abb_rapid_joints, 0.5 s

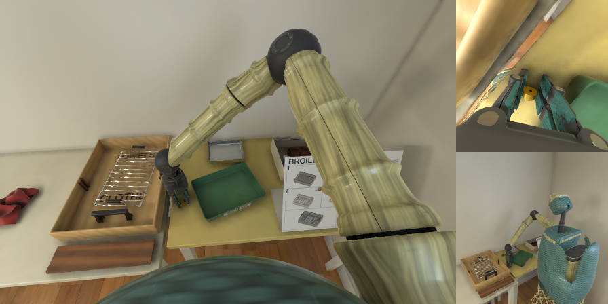R joints 106 -1 48 104 104 48 65, 562 160 22, -7 -4 -100, 46 -89 0, 26. Torso joints 776. Base. Head -4 47. Camera 130 -6 764, 68 -5 -73, -7 -100 0
MoveAbsJ [105.9,-1.2,48.1,104.0,104.2,47.9,64.7], vmax, fine, tool0;
g_MoveTo 26.0;
Set_torso [775.8];
Set_base [0.0,0.0,0.0];
Set_head [-3.9,47.0];

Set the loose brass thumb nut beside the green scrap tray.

MoveAbsJ [113.5,-4.4,43.1,114.6,75.7,37.4,97.0], vmax, fine, tool0;
g_MoveTo 20.1;
Set_head [-3.9,47.1];
